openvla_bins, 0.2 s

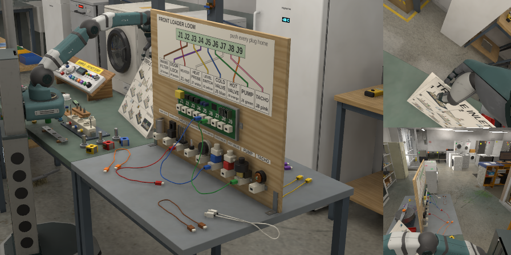R -246 -372 3204, -47 87 12, 79 36 50, 18, tips 15 24 124, 16 70 125, 6 44 74. Base. Camera 995, -1 -94 -33

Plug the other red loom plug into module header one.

128 128 128 128 128 128 47 128 128 128 128 128 128 128 128 128 128 128 128
